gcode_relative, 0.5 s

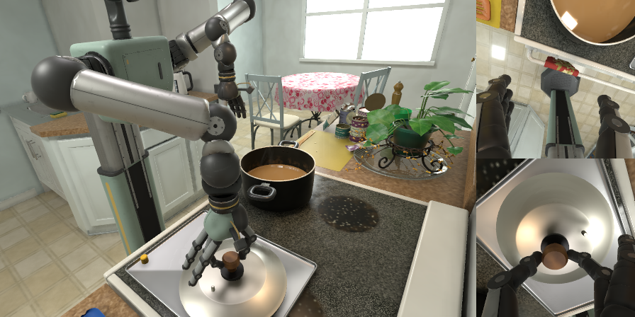R 623 -384 78, 0 0 -100, -65 -76 0, 35, tips 0 -28 145, 23 93 137, 0 24 146, -23 95 135. L 400 93 220, 0 0 -100, 0 -100 0, 126, tips 0 76 145, 23 -74 147, 0 -74 147, -23 -74 147. Base. Camera 850 -762 550, -40 80 -45, 91 42 -6

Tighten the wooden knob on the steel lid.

T1 G91 G1 X-0.3 Y0.7 Z-0.3 A0.1 B0.0 C-59.5 S19.7
T1 M100 (index) 0.0 -9.8 5.4
T1 M100 (ring) 0.0 -10.6 5.6
